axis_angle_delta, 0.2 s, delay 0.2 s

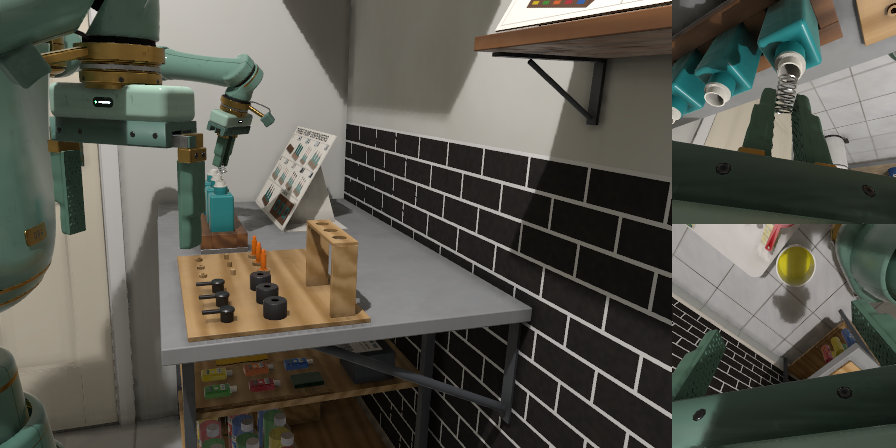R 385 -314 257, -1 -1 -100, -94 34 0, 110. L 343 509 213, -27 13 -95, -43 -90 0, 16. Base. Camera 536 -784 375, 6 97 -23, 100 -6 3

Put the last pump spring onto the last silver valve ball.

right position: 0.0 0.0 0.0
left position: 0.0 -0.3 -0.7; rotation: 0.45 0.68 -0.58 25.2; gripper: 0.0
